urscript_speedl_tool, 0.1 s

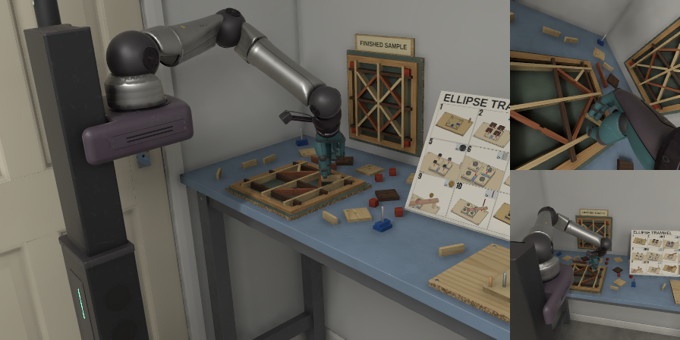R 139 573 1485, -1 100 -7, 15 7 99, 15, tips 15 31 125, 23 62 125, 7 62 126, -10 40 66, -22 39 59. Base. Camera 1508, -3 35 94, 100 8 0

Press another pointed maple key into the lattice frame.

speedl(in_tool([0.002, 0.004, 0.037, 0.00, 0.00, 0.00]), a=5)
rq_move(213)
set_thumb([0.000, 0.000, 0.000])
set_index([0.000, 0.000, 0.000])
set_middle([0.000, 0.000, 0.000])
set_ring([0.000, 0.000, 0.000])
set_little([0.000, 0.000, 0.000])
set_base([0.000, 0.000, 0.00])
